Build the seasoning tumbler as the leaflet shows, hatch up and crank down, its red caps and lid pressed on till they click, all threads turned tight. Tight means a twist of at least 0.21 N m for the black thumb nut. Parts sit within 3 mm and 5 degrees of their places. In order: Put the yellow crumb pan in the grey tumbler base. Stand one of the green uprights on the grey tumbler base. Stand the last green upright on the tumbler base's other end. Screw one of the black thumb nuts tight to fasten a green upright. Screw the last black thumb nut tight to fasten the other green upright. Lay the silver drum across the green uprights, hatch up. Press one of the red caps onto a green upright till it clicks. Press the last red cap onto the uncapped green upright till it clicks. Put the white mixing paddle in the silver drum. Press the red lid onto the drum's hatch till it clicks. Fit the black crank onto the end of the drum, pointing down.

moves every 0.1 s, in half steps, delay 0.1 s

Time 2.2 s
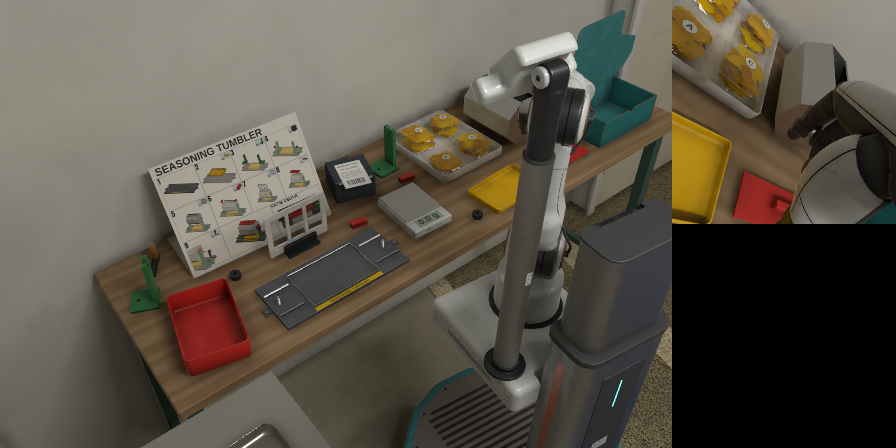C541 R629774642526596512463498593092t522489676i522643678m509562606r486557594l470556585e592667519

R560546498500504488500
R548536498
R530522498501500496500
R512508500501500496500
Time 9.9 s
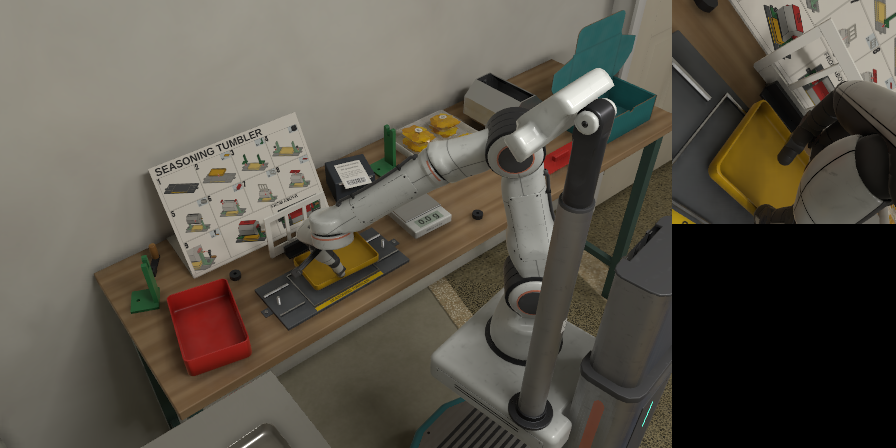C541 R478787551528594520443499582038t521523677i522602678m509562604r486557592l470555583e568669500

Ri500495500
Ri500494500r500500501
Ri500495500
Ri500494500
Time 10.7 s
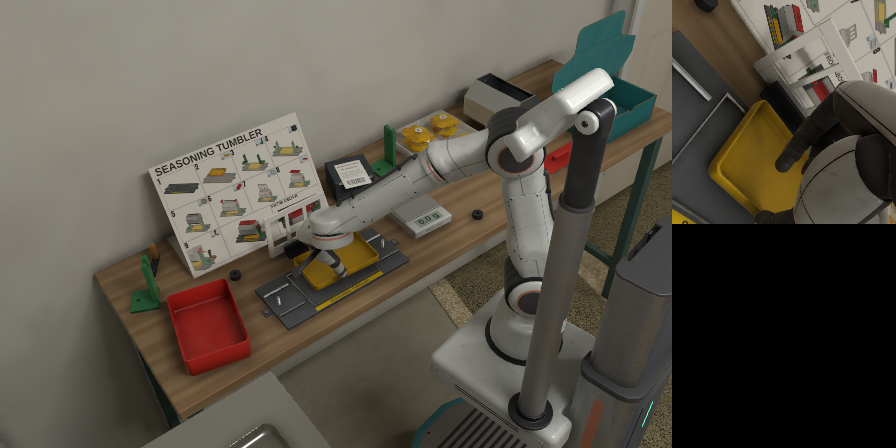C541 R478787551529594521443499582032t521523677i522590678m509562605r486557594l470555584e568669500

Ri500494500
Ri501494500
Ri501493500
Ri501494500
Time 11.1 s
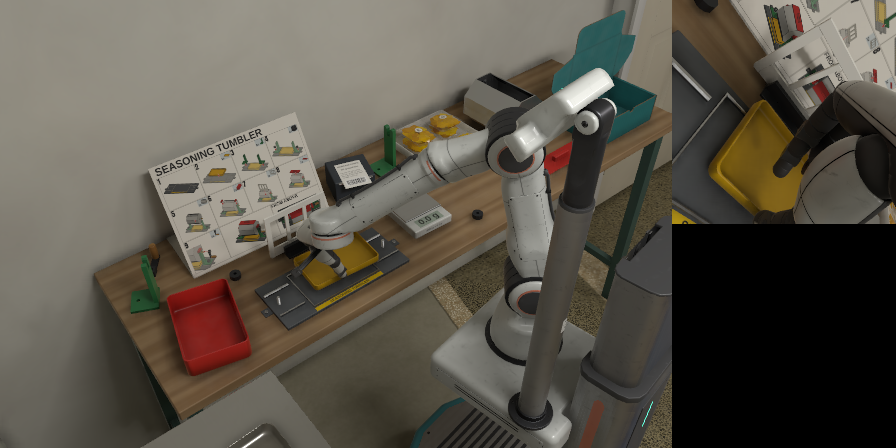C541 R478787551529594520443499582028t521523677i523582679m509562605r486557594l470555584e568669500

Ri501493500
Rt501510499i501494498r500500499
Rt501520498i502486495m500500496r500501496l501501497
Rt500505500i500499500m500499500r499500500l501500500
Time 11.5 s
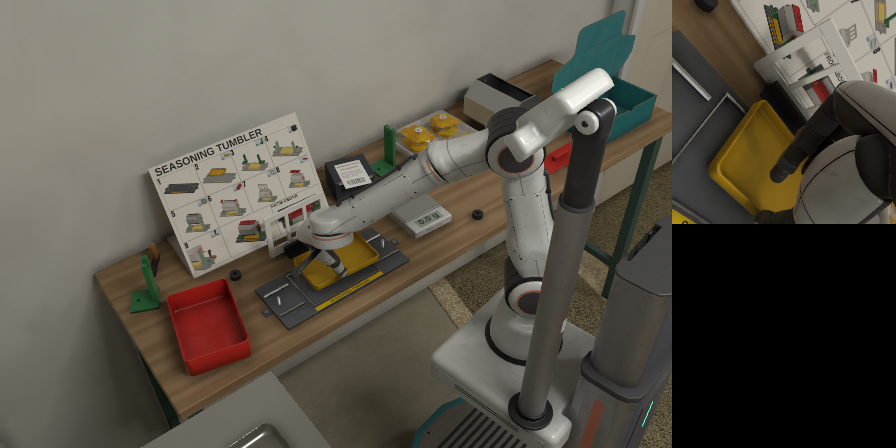C541 R478787551529594521443499582022t521524677i524574679m509562605r486557594l470555584e568669500

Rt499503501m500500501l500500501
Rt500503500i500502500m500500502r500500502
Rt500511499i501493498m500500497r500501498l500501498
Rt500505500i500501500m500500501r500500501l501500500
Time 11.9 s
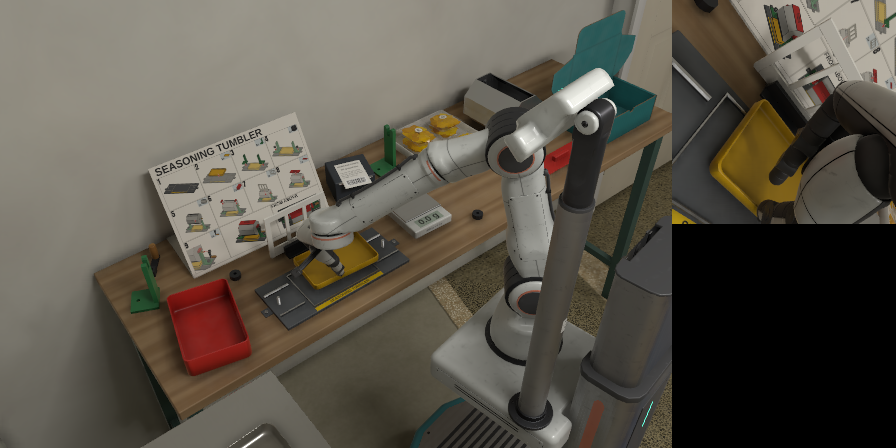C541 R478787551529594520443499582008t521537676i524570677m509562605r486557593l469555585e568669500

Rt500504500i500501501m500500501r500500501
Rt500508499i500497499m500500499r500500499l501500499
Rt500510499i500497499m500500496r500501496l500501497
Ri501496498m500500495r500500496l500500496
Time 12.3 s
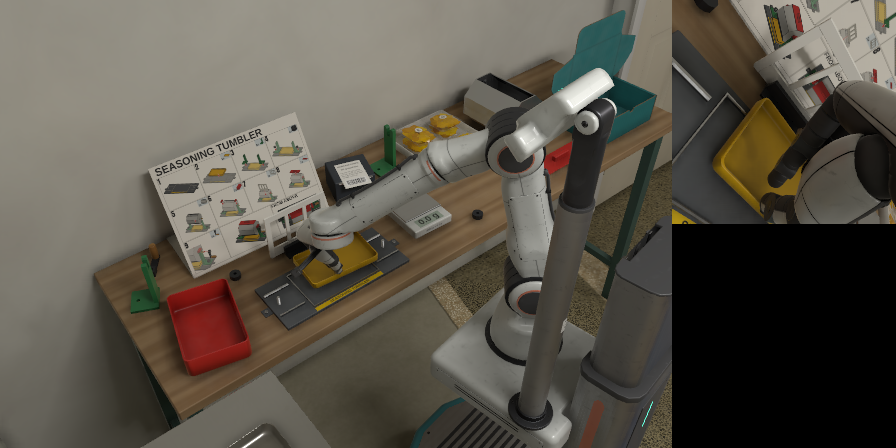C541 R478787551529594520443499582000t521545676i524568677m509562604r486557592l470556583e568669500

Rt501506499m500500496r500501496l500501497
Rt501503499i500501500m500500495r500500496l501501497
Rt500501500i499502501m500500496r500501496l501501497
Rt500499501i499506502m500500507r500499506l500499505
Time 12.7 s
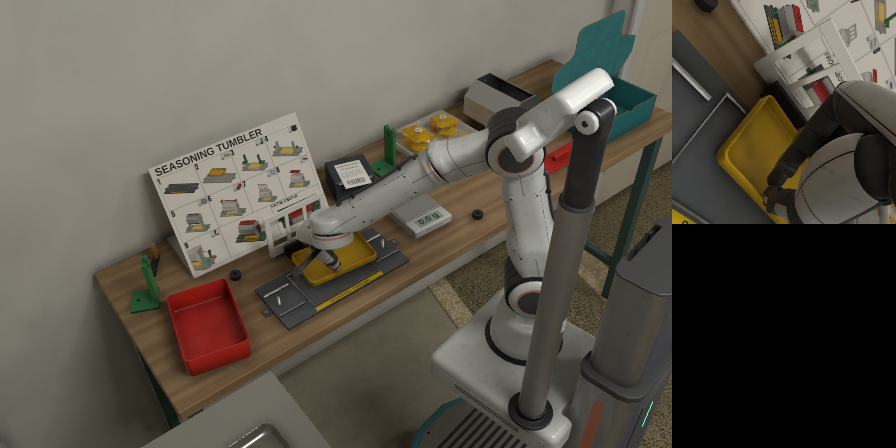C541 R478787551529594520443499582000t522550675i525568677m509562598r486558587l470557579e568669500

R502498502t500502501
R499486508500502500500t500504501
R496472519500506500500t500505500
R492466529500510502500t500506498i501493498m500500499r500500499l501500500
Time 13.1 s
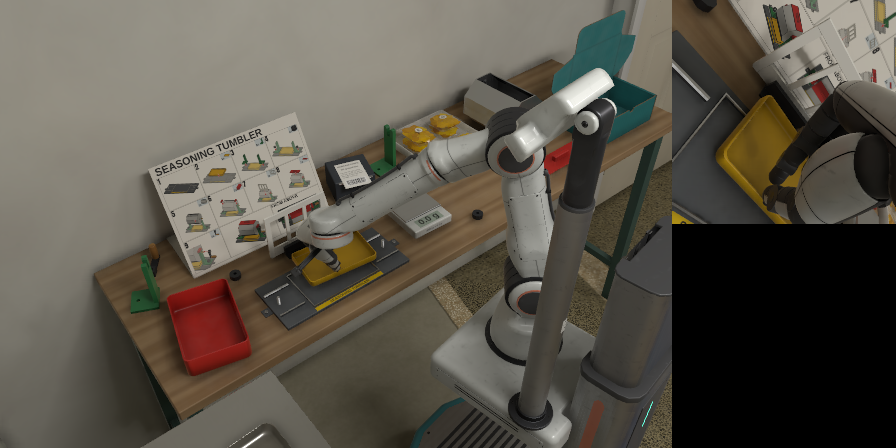C541 R478786551529594520444499583000t522551676i524573678m509562605r486557593l469556584e568669500

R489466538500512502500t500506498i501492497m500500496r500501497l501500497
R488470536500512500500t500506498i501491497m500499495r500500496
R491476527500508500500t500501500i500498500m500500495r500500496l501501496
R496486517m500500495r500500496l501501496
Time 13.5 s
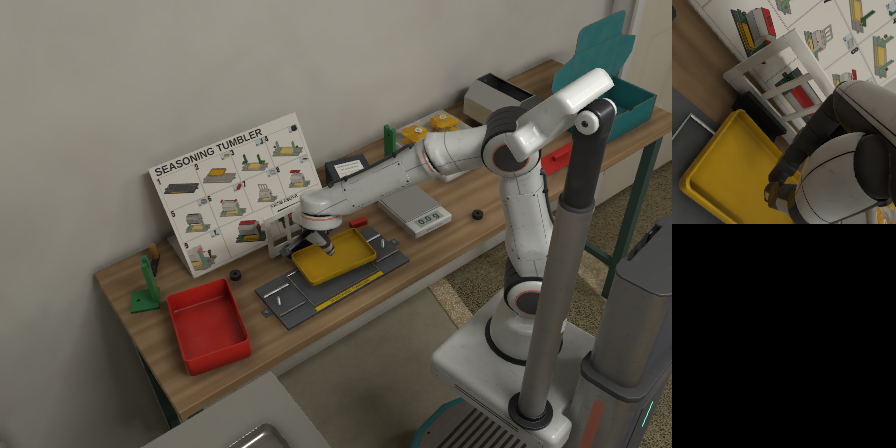C541 R475779559530594517451500587000t521554676i524571677m509561601r486557590l470556582e566669502

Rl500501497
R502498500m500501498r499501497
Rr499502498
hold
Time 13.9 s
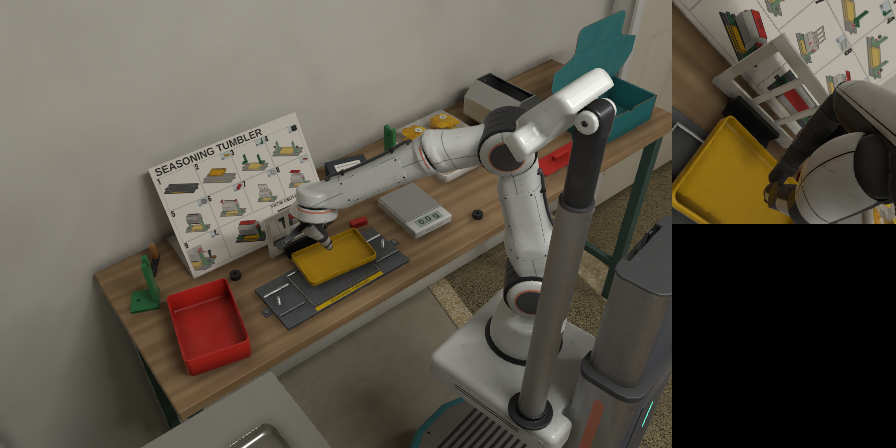C541 R474778560530594517452499588000t521553676i524571678m509562597r486557586l470557578e566669502

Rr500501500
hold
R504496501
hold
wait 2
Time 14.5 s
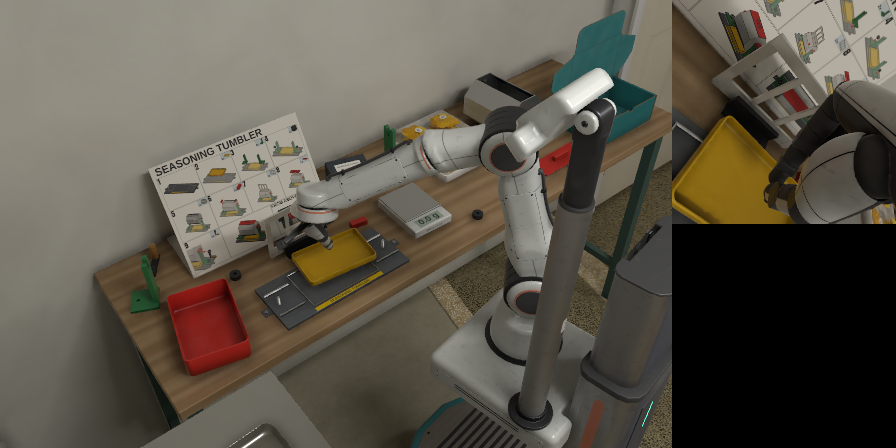C541 R475777561530594517452499588000t521553676i524571678m509563597r486559586l470557578e566669502

Rt500499500i500502500
Rt500480504i498521504m500499503r500499503l501499502
Rt499456504i496552504m500499507r500499506l500499502
Rt501445501i496567499m500500503r500499507l500500504
Rt501456496i499546496m500500503r500499504l500500502
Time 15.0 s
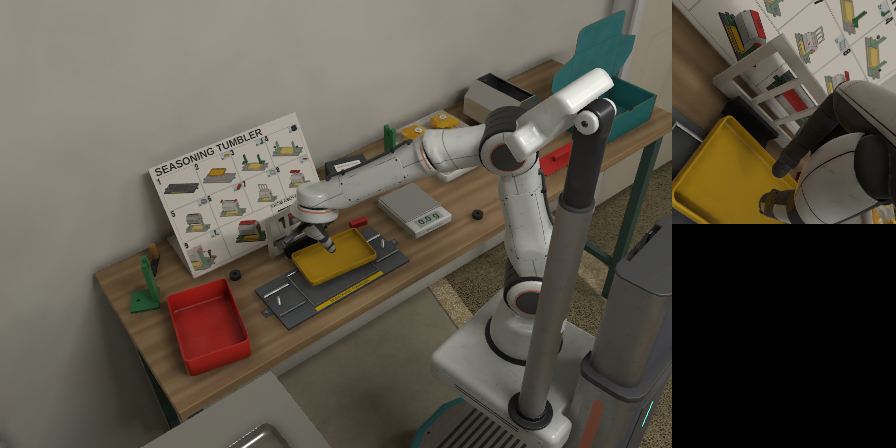C541 R475777561530594517452499588040t521523681i521608683m509562602r486557590l469556580e566669502

Rt501473495i502523496m500500503r500500502l500500502
Rt500486496i502511497m500500504r500500501l500500502
Ri501508498
Rl501500502
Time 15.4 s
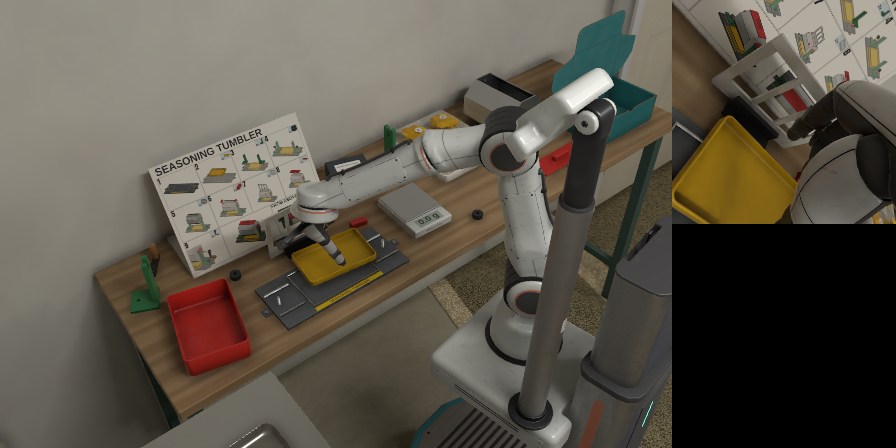C541 R475777561530594517452499588096t522486676i522646677m509562605r486557594l469556583e566669502

Rl501499501
hold
hold
R508518503t500504502i500497501
R513536506t500507502
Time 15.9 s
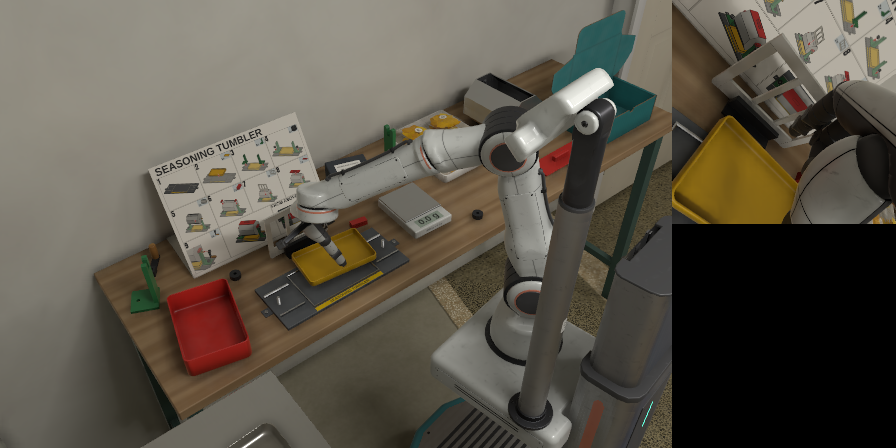C541 R475779561530594518452499588099t522485675i522648676m509562605r486557594l470555584e566669502

R515544508498502500500t500513504i500492503m500500497r500500497l500500498
R515542508t500501501i500498501m499500500r499500500l501500500
R515536506m500500501r500500501l500500501
R513528504t500498499i500499500
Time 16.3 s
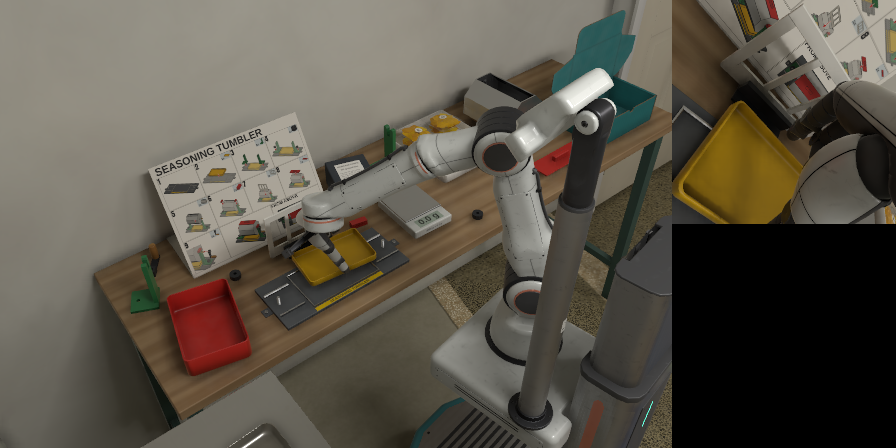C541 R478788562530594516453500588090t522491677i522643678m508562605r486557594l470555584e563670503

R509520505t500502499i500494500
R508514503t500504500
R506506501t500504500i500496500
Rt500505500i500495500
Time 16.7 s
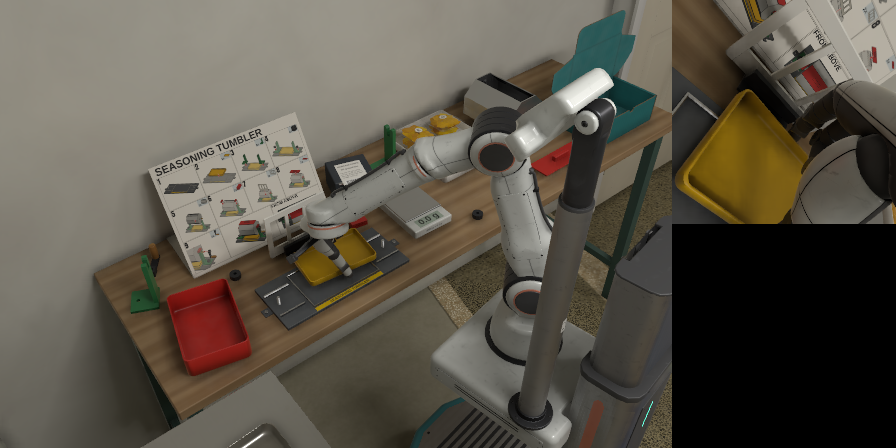C541 R479792563530594516452500588085t522494677i522637678m509562606r486557594l469555585e562670503

hold
Rt499499500i499500500
Rt500508501i500493501m500500498r500500498l501500498
Rt500518502i500484502m500499495r500500496l501501496
Rt501524502i501476502r500500496
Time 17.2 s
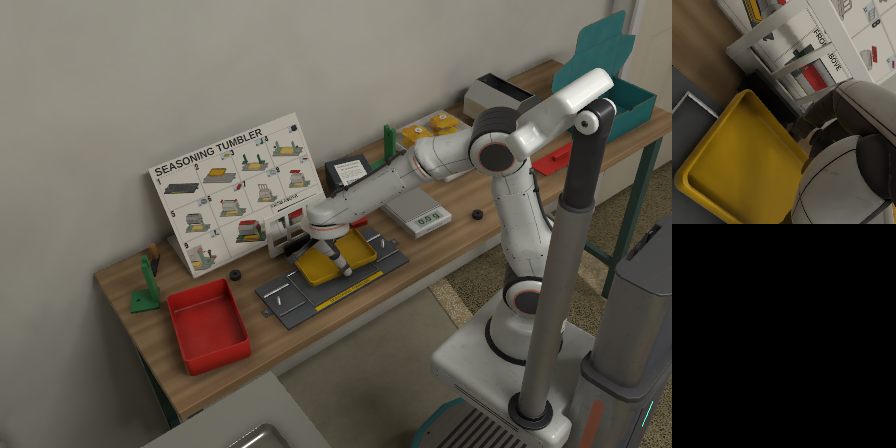C541 R479792563530594516452500588081t521496677i521635678m509562605r486557594l470555585e562670503

Rm500500495r500500496l501501496
Rt500523501i501476501m500500495r500500496l501501496
Rt500524501r500500496
Rm500500496r500501496l500501497
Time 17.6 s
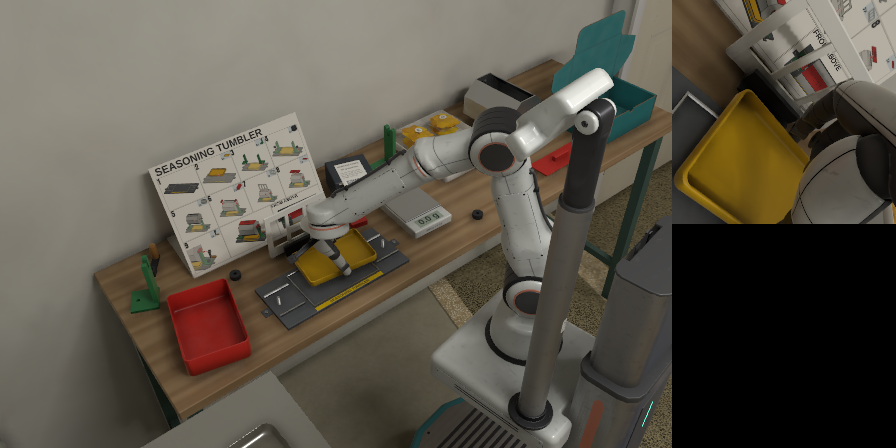C541 R479792563530594516452500588078t522498677i521633679m509562598r486557588l470557578e562670503

R502486500m500500496r500501496l500501497
R502472498
R501466490500496500500m500500496r499501496l500501497
R499470478500492500500
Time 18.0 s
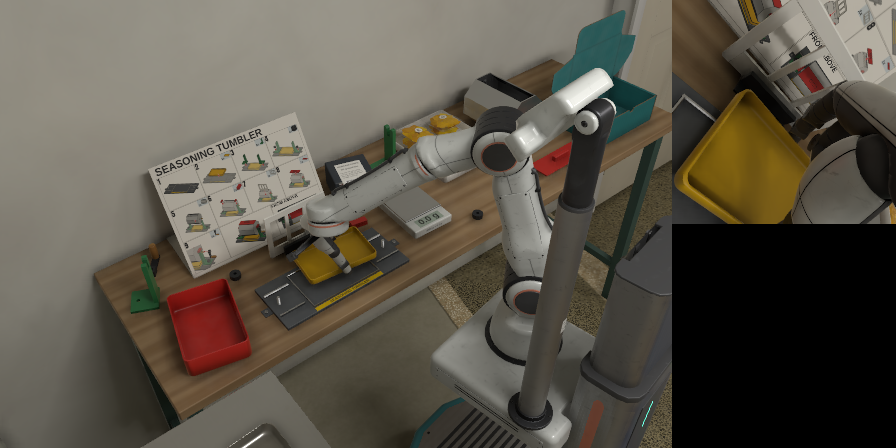C541 R479788562530594517452500588078t521498677i521633678m509561593r486558583l470558575e565670502

R499484464500488500500m500501497r499501497l500501498
R498500456498486500500
R499510460498488500500m500502498r500502499l500500499
R500510468498492500500
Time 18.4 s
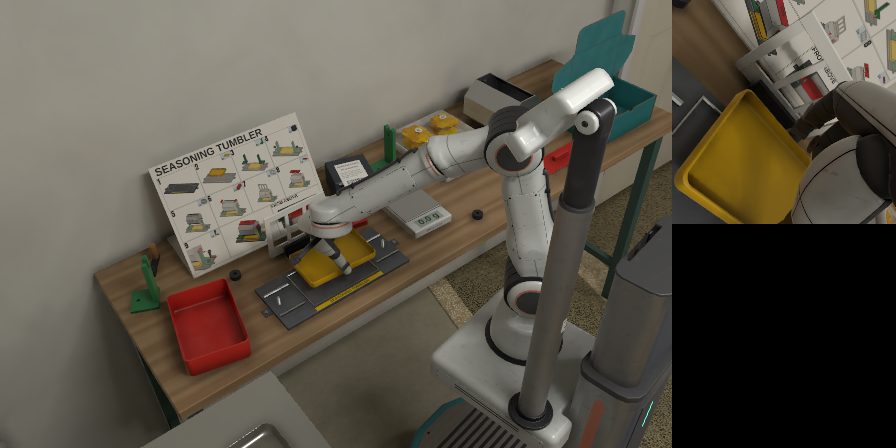C541 R478786554528594519444500583078t521498677i521633678m509562590r486559580l469559573e569669500

R500506482
Rr500502499
hold
hold
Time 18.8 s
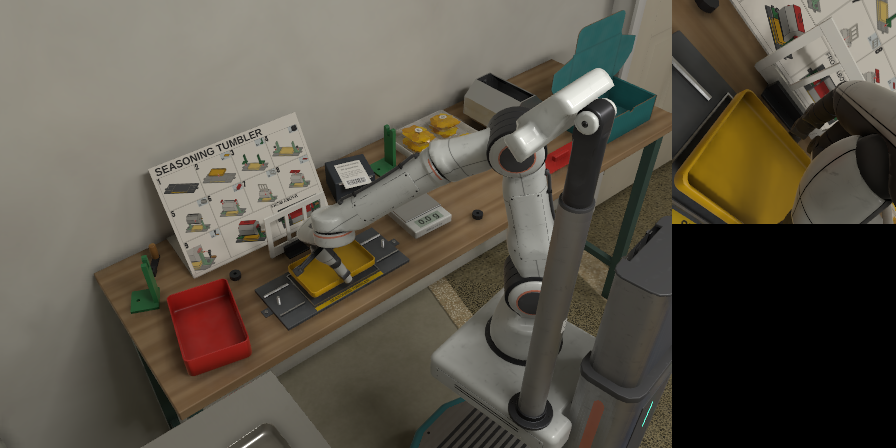C541 R478788551528594519442500582079t521498677i521633678m509564589r486561580l469559572e569669500

hold
R502502500
R504506501
R504508501
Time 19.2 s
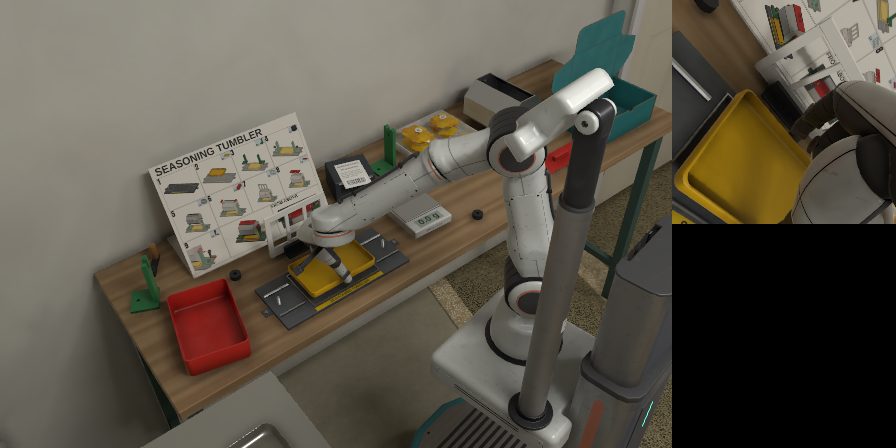C541 R478788551528594519442500582079t521498677i521633678m509564589r486561579l469559572e569669500

R502508502
R502508500
R502508500
R502508500
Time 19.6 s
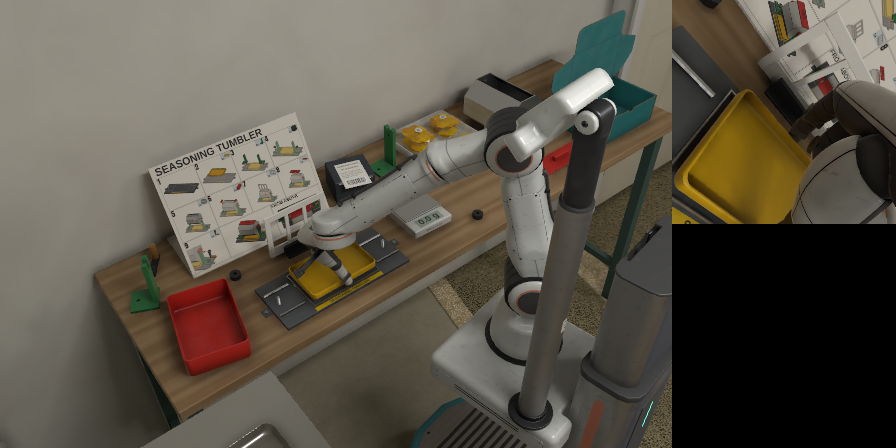C541 R478790551528594519442500582079t521498677i521633678m509564589r486561579l469559572e568669500

R502506500
R502506502
R502506502
R502506500
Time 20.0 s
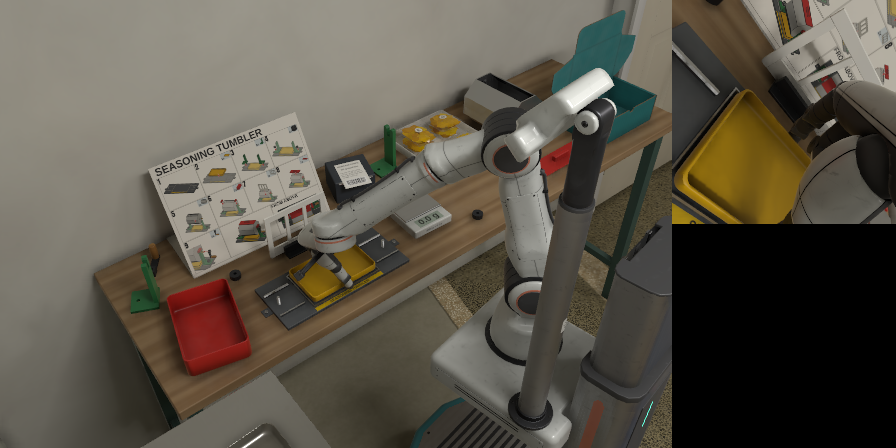C541 R478792551528594519442500582079t521498677i521633678m509564589r486561579l469559572e566669500

R502504500
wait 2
R504502499t501518501i501482501
Rt500506501i500494501
Rt500499500i500501500
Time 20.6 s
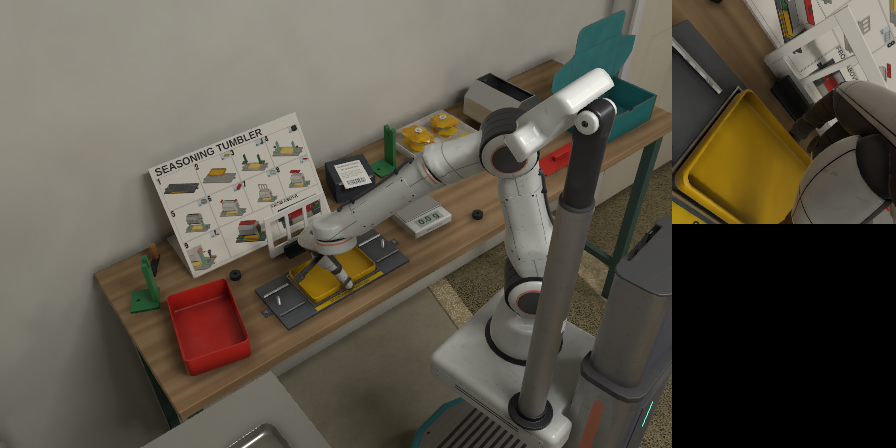C541 R478793551527594519442500582079t521498677i521634678m509564589r486561579l469559572e566669500

R502502502t500498500
Rt500498500i500501500
Rt500498500i500502500
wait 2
R502496500t501500501i501500501
R500486498
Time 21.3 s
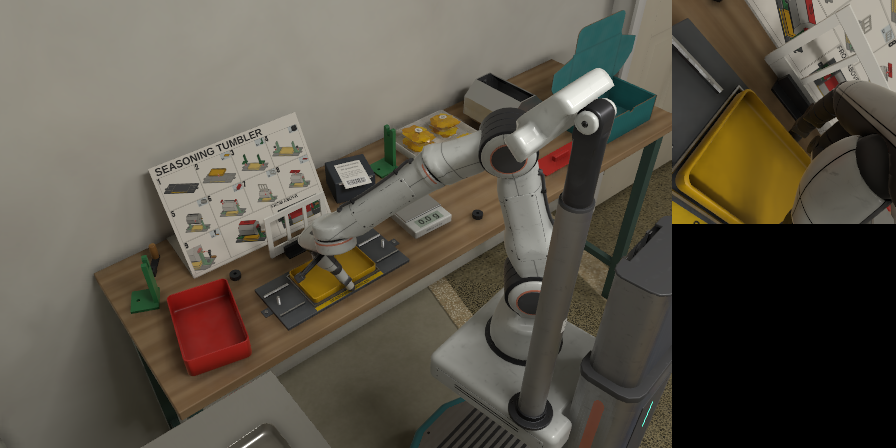C541 R478794551528594519442500582086t521494677i521638678m509564589r486561579l469559572e566669501

R498474498i500499500
R498466498t500501500i500501500m500498507r500499502l500499502
R498464498t500500499m500497510r500497509l501497508
R500468500m500499512r500498506l501498506
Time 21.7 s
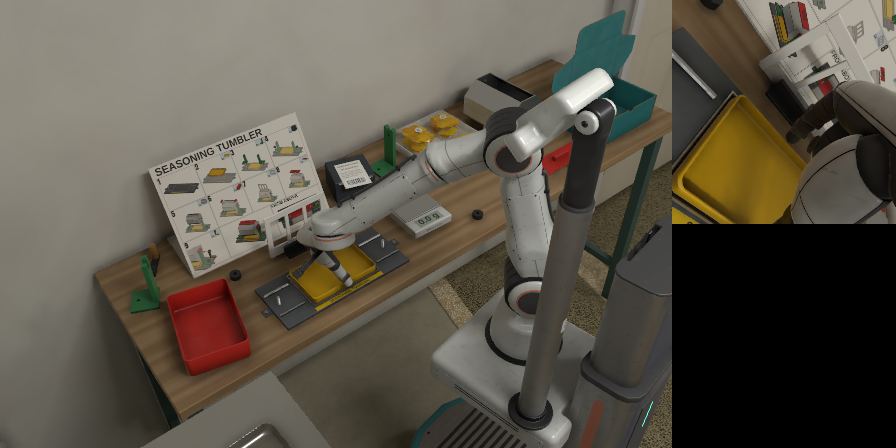C541 R477788551527594519442500582085t521494677i521639678m509562593r486560581l468558573e569669500

R504474501m500500509r500498509l502497505
R504484501m500501506r500499507l501498504
Rr500499506
Rm500500502
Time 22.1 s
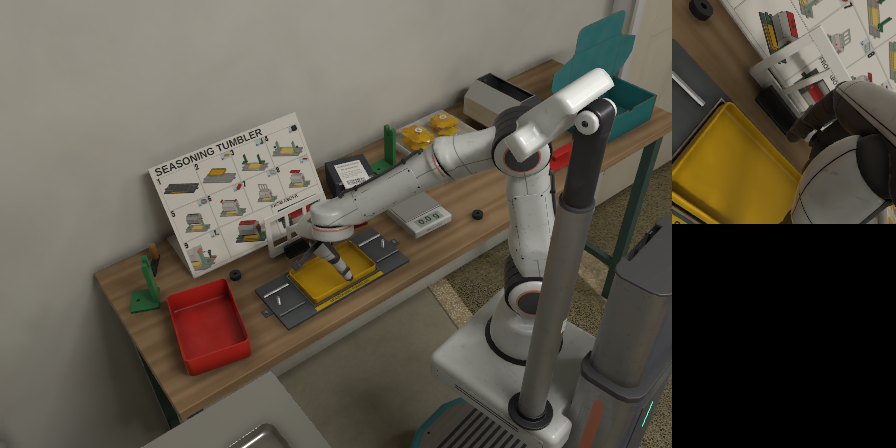C541 R477784551527594519442500582085t522494676i521639679m509562604r486558591l470555580e571668500

Rl500501502
Rr500500501
Rt500499500i502502500m499500506
Rt500496500i506505500m498506531
Rt500493499i509507499m498537560
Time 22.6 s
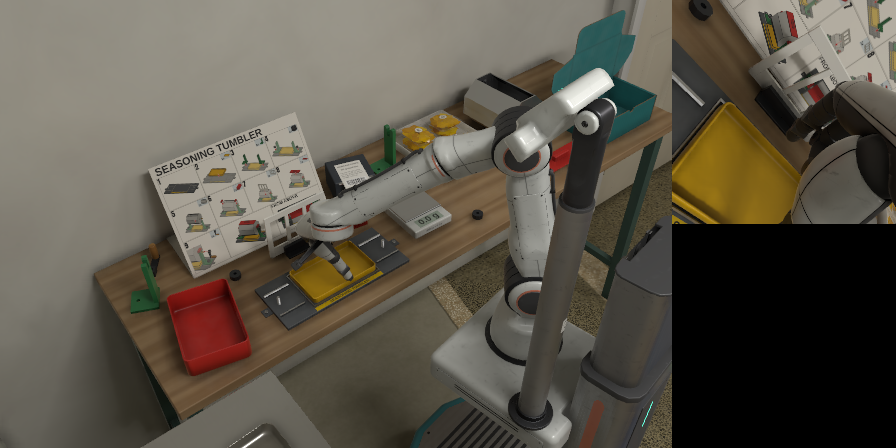C541 R477784551528594519442500582088t521492676i524642678m508561616r486557594l470555584e571668500

Rt500492499i509506499m500572563
Ri506505499m502577538l501500501
Rm502547509
Rm501522500
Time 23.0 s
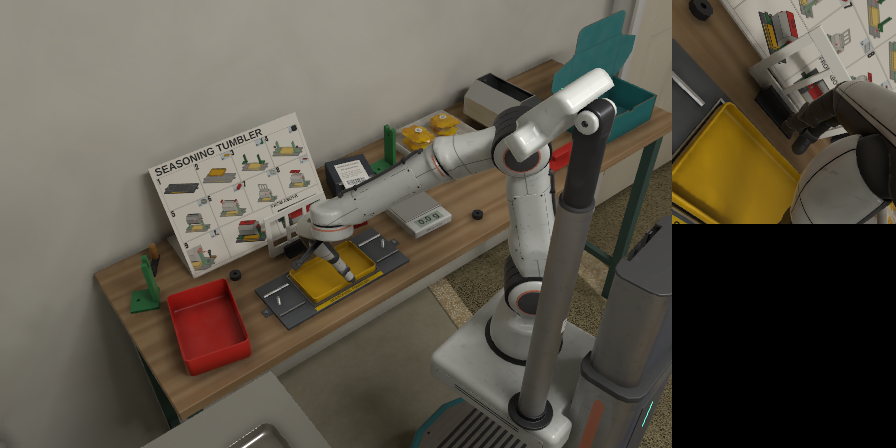C541 R477784551528594519442500582136t521484675i533648677m508636679r486557594l470555584e571668500

hold
Rm500505500
hold
R490488497500496500500t500510502i501495501m500495500
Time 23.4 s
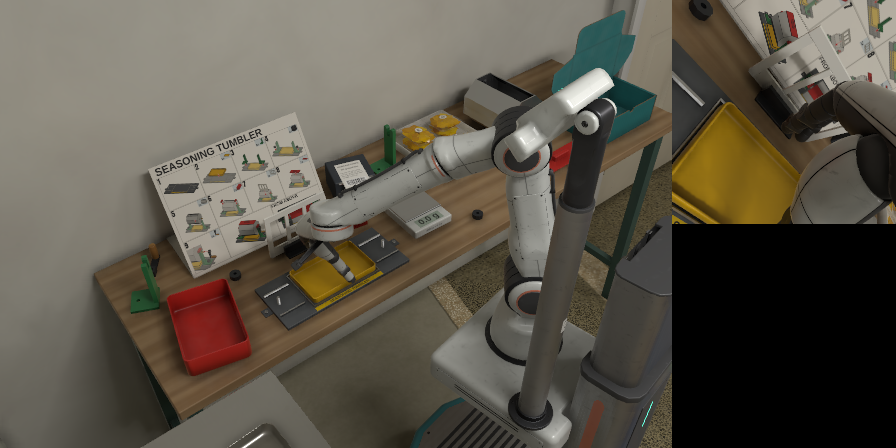C541 R477784551528594519442500582136t521484675i533647678m509649678r486557594l470555585e571668500

R467468492502492502500t500516501i501490500m500490500
R442448485504486503500t500515501i500491500m500488500
R423440482509480507500t500511500i500495498m500488500
R411440479511474511500t500511500i500493499m500488500
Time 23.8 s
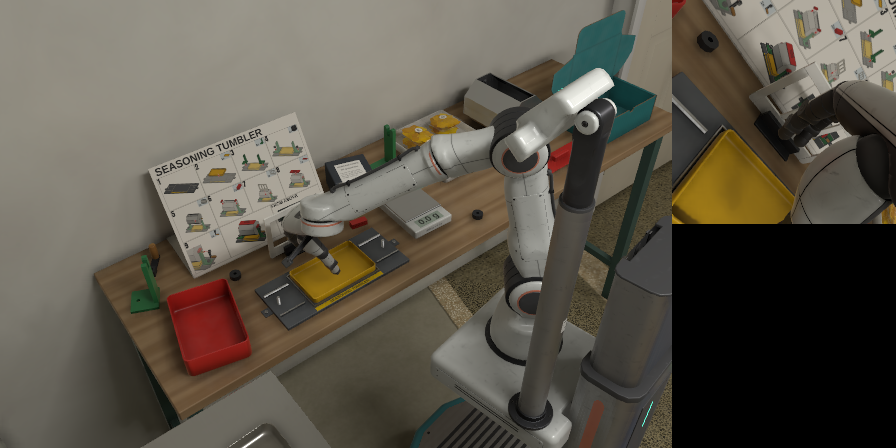C541 R465774548523594525434496575113t522501677i533635678m509636678r486557594l470555585e569668499

R402444476514470514500t500512500i500489500m500488500
R396448475516466512500t500512500i500488500m500488500
R390454474515462508500t500511500i500488500m500488500
R386460472512460502500t500502500i500489500m500489500
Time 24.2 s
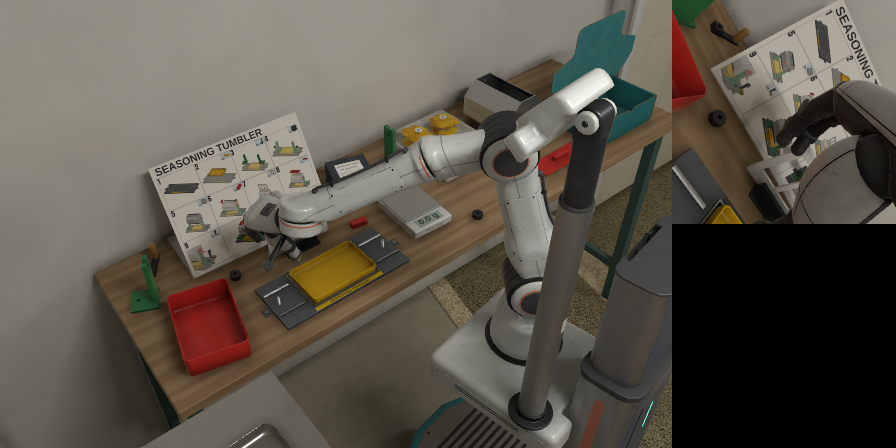C541 R441763543509591540418484555083t522516677i533621678m509620678r486557594l470555585e562670498

R386466474509460495500t500502500i500495500m500495500
R386470476509460491500t500502500i500496500m500497500
R388476478506460487500t500504500i500499500r500500499l500500499
R393480479504462487500t499500500r499500500l500501500
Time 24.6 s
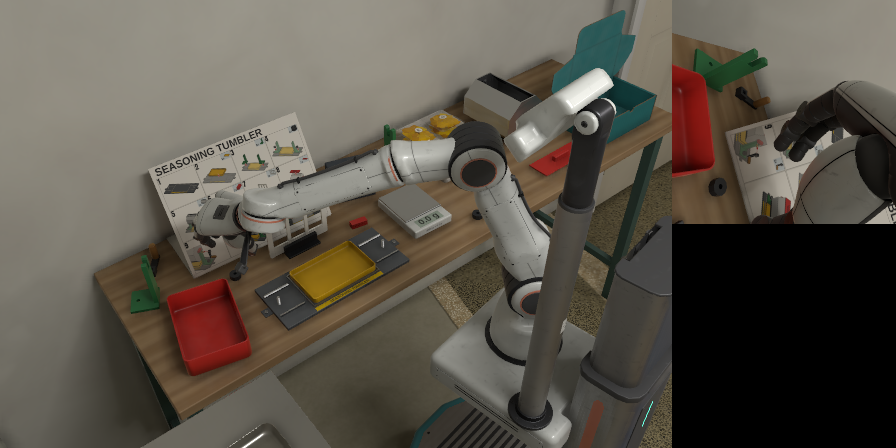C541 R419757539505588547406488532075t522518677i533615678m509615678r486557594l470555585e551674498

R391482480503464490500t500503500i500498500m500498500l500500499
R388486478503466492500t501511499i500493499m500494499r500500497l500501498
R384492476506466497500t500501500i500499500m500499500r500499500l500500501
R386498478504468501500m500501500r500500501l500500501
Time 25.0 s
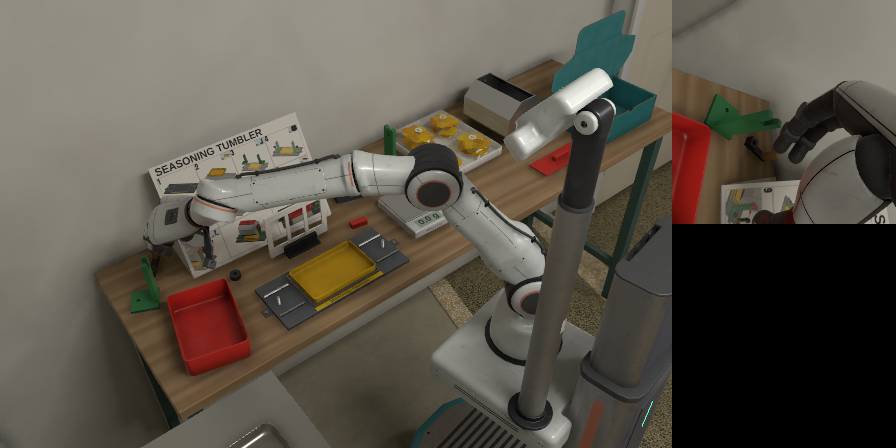C541 R391754533500586551400498503063t522526676i533610678m509610677r486557592l469556583e527689500

R401502482502474504500
R422506486503482506500
R440510489503488506500t500499500m500501500l501500500
R461508493501492506500
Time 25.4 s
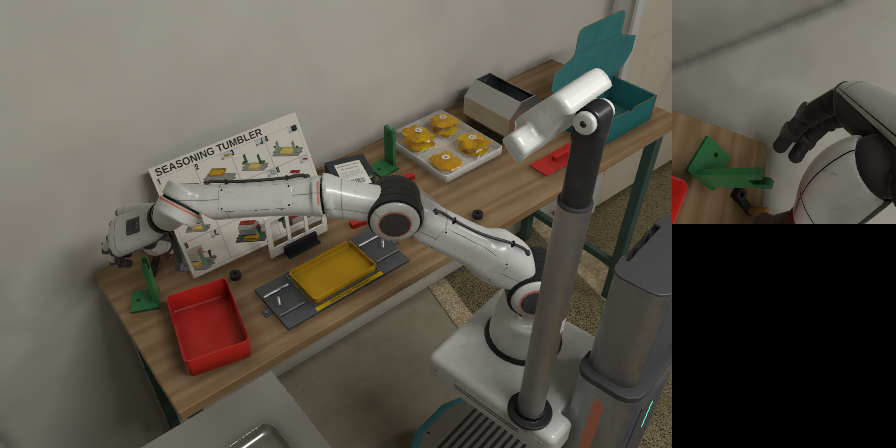C541 R373755530493585552401498490071t521520677i533613678m509613678r486557594l469556585e515703500

R484504498
hold
R502496502
hold
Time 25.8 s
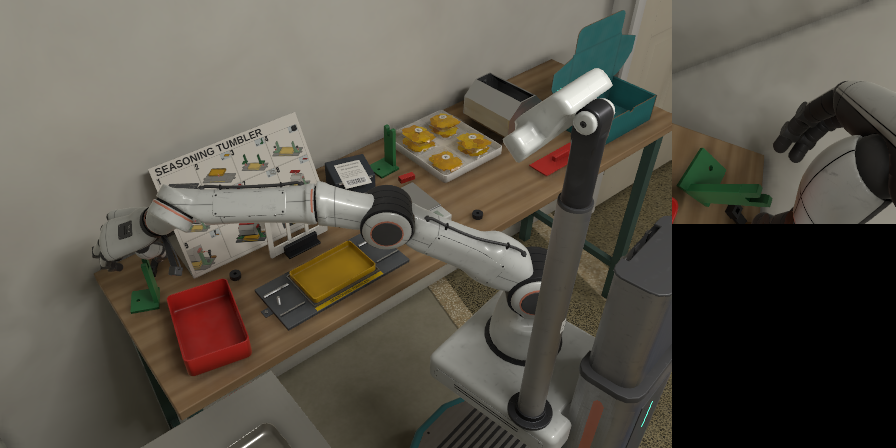C541 R369756529490585552401496487071t521520677i533613678m509613678r486557594l470556585e511708500

hold
R503518506500500500500t500505500i500495500m500495500
R503536510t500511500i500489500m500490500
R502548516t500512500i500488500m500488500
